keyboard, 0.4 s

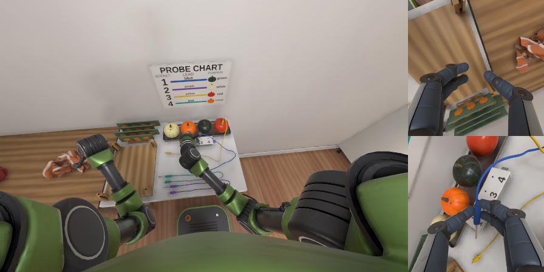R -60 695 431, 19 75 64, 59 43 -68, 5, tips 0 -10 145, 12 12 147, -12 13 147. L -527 658 267, -20 98 -2, -92 -18 36, 26, tips 0 22 145, 12 -21 147, -12 -21 147. Base. Camera 1701, 0 84 54, 100 0 0

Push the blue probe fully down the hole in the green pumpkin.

R> d35 r23 w69 i14 q2 l27 x5 thumb 0 0 -1
